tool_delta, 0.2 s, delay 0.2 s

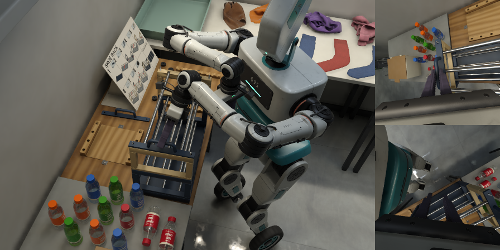R 185 1097 997, 0 100 0, -78 0 -62, 38. L -44 1094 880, -34 88 -33, 16 40 90, 12. Base. Camera 2174, 3 75 66, 100 -4 0

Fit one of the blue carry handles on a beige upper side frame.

R500500500 L499501501500501500524 B500500500
